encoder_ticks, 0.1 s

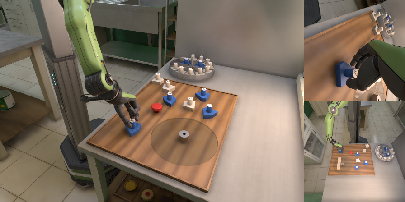R joints -57 50 43 52 3, -26 -606 53, 15 -39 -91, 78 62 -14, 34, tips 15 22 124, 24 71 125, 7 71 125, -10 40 66. Torso joints 866. Base. Camera -320 -1169 568, 47 68 -56, 82 -57 -1
1402,2616,2533,2637,2082,34,15,22,124,24,71,125,7,71,125,-10,40,66,866,0,0,2048

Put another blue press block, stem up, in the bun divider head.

1402,2616,2533,2639,2083,29,15,26,124,24,67,125,7,67,125,-10,40,66,866,0,0,2048
